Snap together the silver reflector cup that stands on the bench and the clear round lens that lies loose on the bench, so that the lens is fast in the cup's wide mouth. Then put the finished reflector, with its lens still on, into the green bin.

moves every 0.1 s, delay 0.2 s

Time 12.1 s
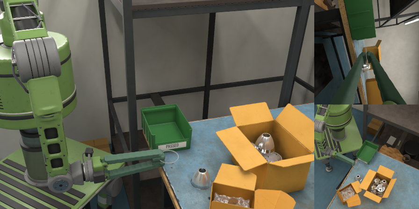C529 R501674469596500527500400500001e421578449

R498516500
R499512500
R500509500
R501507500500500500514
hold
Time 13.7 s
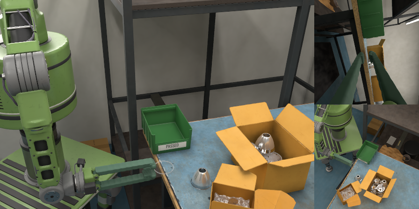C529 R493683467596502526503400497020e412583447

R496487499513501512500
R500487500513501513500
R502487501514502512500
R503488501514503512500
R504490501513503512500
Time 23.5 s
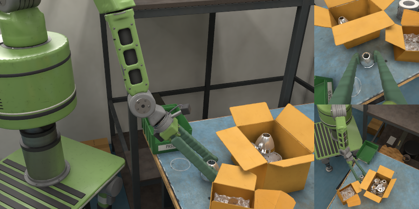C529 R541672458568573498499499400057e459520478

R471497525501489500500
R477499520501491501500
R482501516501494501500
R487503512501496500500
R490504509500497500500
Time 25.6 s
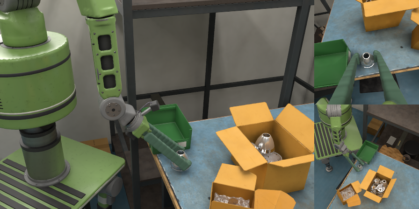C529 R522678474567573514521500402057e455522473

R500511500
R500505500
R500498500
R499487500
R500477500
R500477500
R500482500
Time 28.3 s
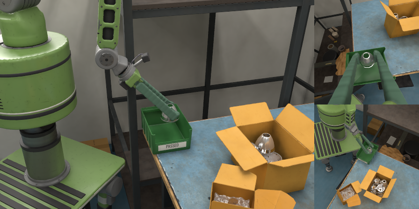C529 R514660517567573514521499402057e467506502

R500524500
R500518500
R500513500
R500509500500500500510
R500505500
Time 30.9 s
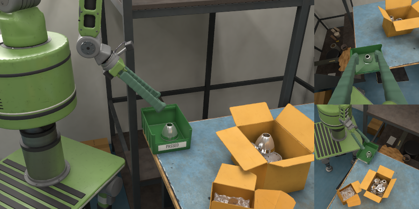C529 R502644514567573514521500402068e454487499

hold
hold
hold
hold
hold
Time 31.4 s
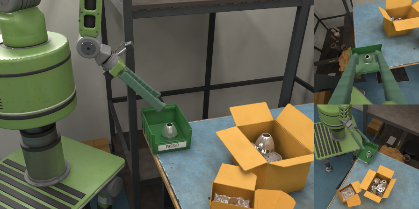C529 R502644514567573514521500402068e454487499

hold
hold
hold
hold
hold
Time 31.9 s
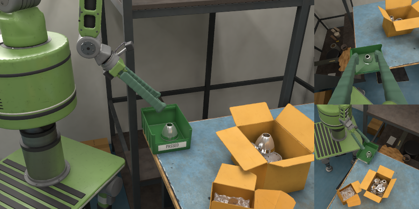C529 R502644514567573514521500402068e454487499

done
